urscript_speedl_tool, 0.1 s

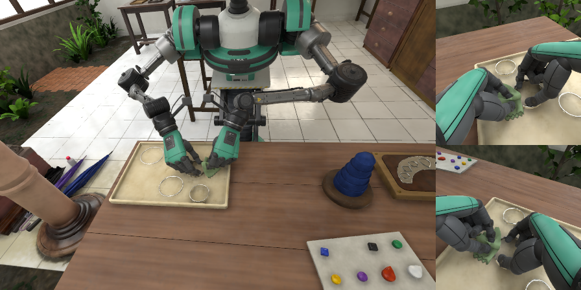R -108 493 408, 49 87 0, 0 0 -100, 14, tips 15 26 124, 15 67 125, 7 43 74, -10 40 66, -21 39 59. L -70 493 417, -50 87 3, 7 0 100, 0, tips 15 -43 123, 16 -59 125, 7 -45 62, -10 -43 56, -22 -42 51. Base. Camera 515, -6 70 71, 100 9 0

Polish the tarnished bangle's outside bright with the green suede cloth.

speedl(in_tool([0.000, 0.003, 0.009, 0.09, -0.01, -0.10]), a=5) # right
rq_move(210) # right
set_thumb([0.000, 0.000, 0.000]) # right
set_index([0.000, 0.000, 0.000]) # right
set_middle([0.000, 0.000, 0.000]) # right
set_ring([0.000, 0.000, 0.000]) # right
set_little([0.000, 0.000, 0.000]) # right
speedl(in_tool([0.053, 0.103, 0.027, 0.50, 0.00, -0.86]), a=5) # left
rq_move(255) # left
set_thumb([0.000, 0.000, 0.000]) # left
set_index([0.000, 0.000, 0.000]) # left
set_middle([0.000, 0.000, 0.000]) # left
set_ring([0.000, 0.000, 0.000]) # left
set_little([0.000, 0.000, 0.000]) # left
set_base([0.000, 0.000, 0.00])
